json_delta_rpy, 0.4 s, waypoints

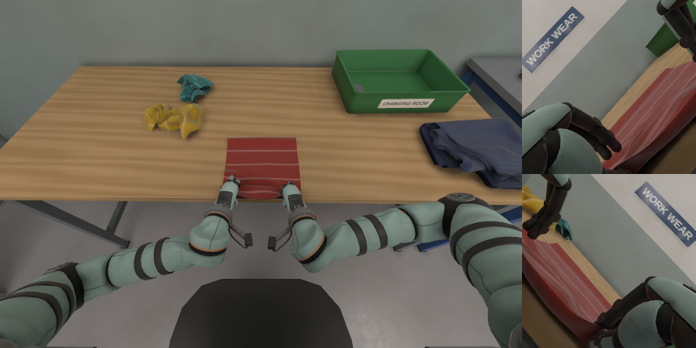R 415 -70 24, 54 6 -84, 83 10 54, 0, tips 13 31 106, 20 43 106, 2 43 108. L 422 72 28, 54 -6 -84, -83 11 -55, 21, tips 13 -22 105, 18 -54 106, 3 -57 106. Base. Head 0 48. Camera 146 0 535, 55 0 -84, 0 -100 0

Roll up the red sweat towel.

{"right": {"position": {"x": 0.2, "y": -0.1, "z": -0.1}, "thumb": {"thumb_x": 1.7, "thumb_y": 24.4, "thumb_z": -9.1}, "index": {"index_x": -3.4, "index_y": -12.3, "index_z": -5.2}, "middle": {"middle_x": 1.6, "middle_y": -10.3, "middle_z": -5.6}}, "left": {"position": {"x": -4.0, "y": 1.1, "z": -2.8}, "grip": 0.05, "thumb": {"thumb_x": 0.1, "thumb_y": -8.9, "thumb_z": 0.0}, "index": {"index_x": 0.0, "index_y": 9.5, "index_z": 0.1}, "middle": {"middle_x": 0.0, "middle_y": 9.4, "middle_z": -0.2}}, "base": {"forward": -0.1, "left": 0.0, "turn_left": 0.0}, "head": {"pan": -0.1, "tilt": 0.0}}
